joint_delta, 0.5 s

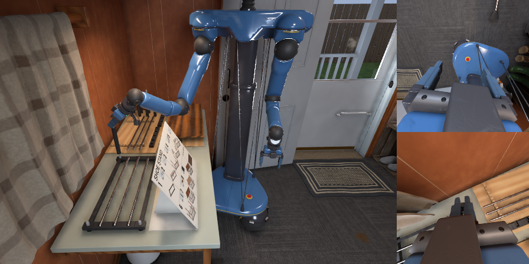R joints 26 27 97 -38 -97 48, 521 -581 1017, 3 -69 -72, -100 -4 0, 10. L joints 6 -32 115 0 -83 0, 232 231 712, 0 0 -100, 10 -100 0, 94. Torso joints 675. Base. Camera 1357 120 1549, -83 -24 -50, -28 96 -1

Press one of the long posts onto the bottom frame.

R499498497501504504490 B500500500
